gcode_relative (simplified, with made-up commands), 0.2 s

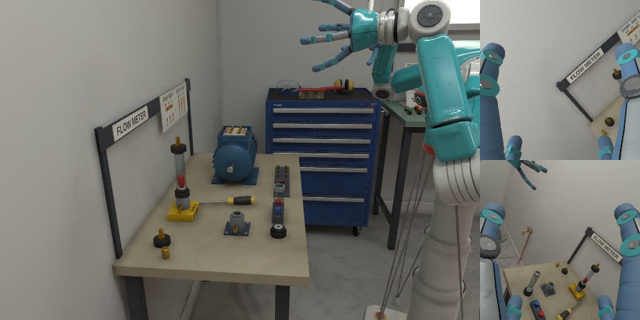R 339 -10 567, 29 95 -7, 89 -30 -34, 126, tips 0 -73 123, 72 0 123, 0 72 123, -72 0 123. L 365 485 605, 100 2 -7, 2 -99 14, 126, tips 0 73 123, 73 0 123, 0 -73 123, -73 0 123. Base. Camera 146 1284 628, 42 -84 -35, -90 -44 -2

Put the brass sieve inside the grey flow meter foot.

T1 G91 G1 X0.6 Y0.0 Z-0.1
T2 G91 G1 X0.6 Y0.0 Z-0.2
M100 (base) 46.9 0.0 0.0
